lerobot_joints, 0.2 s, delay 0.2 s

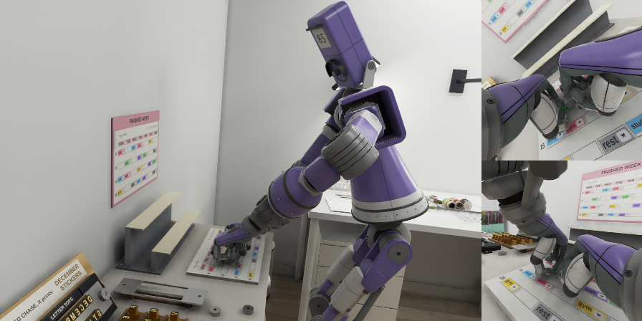R joints 52 -10 -87 64 -46 -32 118, 399 326 24, 21 67 -72, 83 27 49, 0, tips 21 44 80, 17 48 125, 6 43 74, -10 40 66. L joints 84 78 -112 112 4 -35 90, 403 356 7, 5 4 -100, -100 -1 -5, 1, tips 18 -34 106, 19 -56 108, 7 -44 68, -10 -41 61. Torso joints 476. Base. Camera 246 1287 519, 14 -97 -21, -98 -16 8
{"right_j1.pos": 52.4, "right_j2.pos": -9.9, "right_j3.pos": -86.7, "right_j4.pos": 63.9, "right_j5.pos": -46.3, "right_j6.pos": -31.6, "right_j7.pos": 117.8, "right_grip.pos": 0, "right_thumb_x.pos": 21.0, "right_thumb_y.pos": 44.3, "right_thumb_z.pos": 80.4, "right_index_x.pos": 17.1, "right_index_y.pos": 48.0, "right_index_z.pos": 124.6, "right_middle_x.pos": 5.9, "right_middle_y.pos": 43.4, "right_middle_z.pos": 74.3, "right_ring_x.pos": -10.0, "right_ring_y.pos": 40.4, "right_ring_z.pos": 66.5, "left_j1.pos": 84.2, "left_j2.pos": 78.1, "left_j3.pos": -112.4, "left_j4.pos": 111.9, "left_j5.pos": 4.3, "left_j6.pos": -35.1, "left_j7.pos": 89.9, "left_grip.pos": 1, "left_thumb_x.pos": 17.8, "left_thumb_y.pos": -34.0, "left_thumb_z.pos": 106.4, "left_index_x.pos": 18.6, "left_index_y.pos": -55.9, "left_index_z.pos": 107.5, "left_middle_x.pos": 6.7, "left_middle_y.pos": -43.7, "left_middle_z.pos": 68.0, "left_ring_x.pos": -9.7, "left_ring_y.pos": -41.5, "left_ring_z.pos": 60.9, "t1.pos": 476.3, "forward.pos": 0.0, "left.pos": 0.0, "turn_left.pos": 0.0}

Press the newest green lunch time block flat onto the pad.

{"right_j1.pos": 51.1, "right_j2.pos": -10.6, "right_j3.pos": -86.0, "right_j4.pos": 60.8, "right_j5.pos": -50.8, "right_j6.pos": -29.8, "right_j7.pos": 121.1, "right_grip.pos": 0, "right_thumb_x.pos": 20.9, "right_thumb_y.pos": 44.4, "right_thumb_z.pos": 80.4, "right_index_x.pos": 16.8, "right_index_y.pos": 48.7, "right_index_z.pos": 124.8, "right_middle_x.pos": 5.9, "right_middle_y.pos": 43.4, "right_middle_z.pos": 74.2, "right_ring_x.pos": -10.0, "right_ring_y.pos": 40.4, "right_ring_z.pos": 66.4, "left_j1.pos": 84.1, "left_j2.pos": 78.0, "left_j3.pos": -112.4, "left_j4.pos": 111.5, "left_j5.pos": 4.2, "left_j6.pos": -34.8, "left_j7.pos": 90.1, "left_grip.pos": 1, "left_thumb_x.pos": 17.8, "left_thumb_y.pos": -35.8, "left_thumb_z.pos": 105.4, "left_index_x.pos": 19.1, "left_index_y.pos": -53.6, "left_index_z.pos": 106.7, "left_middle_x.pos": 6.6, "left_middle_y.pos": -43.6, "left_middle_z.pos": 68.3, "left_ring_x.pos": -9.7, "left_ring_y.pos": -41.0, "left_ring_z.pos": 61.7, "t1.pos": 476.2, "forward.pos": 0.0, "left.pos": 0.0, "turn_left.pos": 0.0}
